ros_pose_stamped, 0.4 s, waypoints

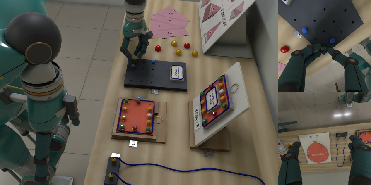R 358 -415 265, 0 0 -100, 0 100 0, 126, tips 0 -75 146, 12 74 147, -12 74 147. L 405 188 52, 1 0 -100, -67 -74 0, 18, tips 0 18 146, 12 -17 147, -12 -17 147. Base. Camera 544 -755 744, -9 73 -68, 99 15 3
right_pose: {position: {x: 0.3585, y: -0.4145, z: 0.2647}, orientation: {x: 0.000, y: 1.000, z: 0.000, w: 0.000}}
right_gripper: {position: 0.1261}
right_thumb: {thumb_x: 0.0000, thumb_y: -0.0749, thumb_z: 0.1456}
right_index: {index_x: 0.0115, index_y: 0.0736, index_z: 0.1467}
right_middle: {middle_x: -0.0115, middle_y: 0.0736, middle_z: 0.1467}
left_pose: {position: {x: 0.4055, y: 0.1878, z: 0.0520}, orientation: {x: -0.933, y: 0.360, z: -0.005, w: 0.000}}
left_gripper: {position: 0.0175}
left_thumb: {thumb_x: 0.0000, thumb_y: 0.0178, thumb_z: 0.1458}
left_index: {index_x: 0.0115, index_y: -0.0169, index_z: 0.1468}
left_middle: {middle_x: -0.0115, middle_y: -0.0167, middle_z: 0.1471}
base: {forward: 0.0000, left: 0.0000, turn_left: 0.000}

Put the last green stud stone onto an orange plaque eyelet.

right_pose: {position: {x: 0.3587, y: -0.4146, z: 0.2643}, orientation: {x: 0.000, y: 1.000, z: 0.000, w: 0.000}}
left_pose: {position: {x: 0.4051, y: 0.1897, z: 0.0327}, orientation: {x: -0.933, y: 0.360, z: -0.003, w: 0.001}}
left_thumb: {thumb_x: 0.0000, thumb_y: 0.0181, thumb_z: 0.1460}
left_index: {index_x: 0.0115, index_y: -0.0172, index_z: 0.1469}
left_middle: {middle_x: -0.0115, middle_y: -0.0175, middle_z: 0.1470}
